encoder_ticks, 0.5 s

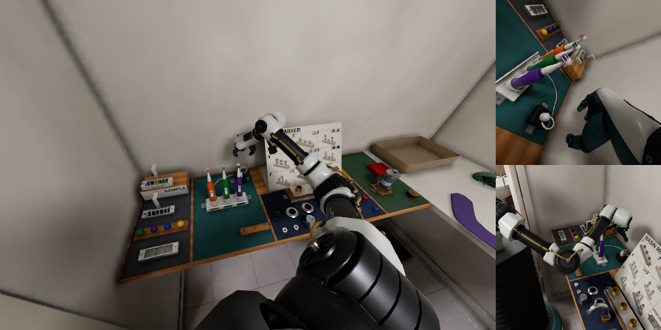R joints 23 59 96 75 -74 -57, 517 -484 182, 34 -24 -91, 58 82 0, 33, tips 15 14 124, 15 79 126, 7 44 75, -10 40 66, -21 39 59. Torso joints 376. Base. Head -44 39. Camera 63 -66 636, 55 -54 -64, -69 -72 1
2312,2720,3135,2906,1208,1400,33,15,14,124,15,79,126,7,44,75,-10,40,66,-21,39,59,376,0,0,2048,1548,2491

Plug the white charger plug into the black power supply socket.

done
